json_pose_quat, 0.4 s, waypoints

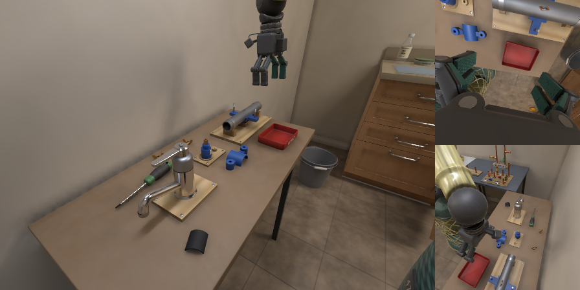R 620 -395 1016, -13 1 -99, -11 -99 0, 112. Camera 351 297 1199, 49 -70 -52, -82 -58 0
{"arm": {"position": [0.620, -0.395, 1.016], "rotation": [0.004, -0.996, 0.054, 0.065], "gripper": 0.112}}

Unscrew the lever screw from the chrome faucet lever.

{"arm": {"position": [0.679, -0.254, 0.977], "rotation": [-0.012, -0.987, 0.126, 0.097]}}
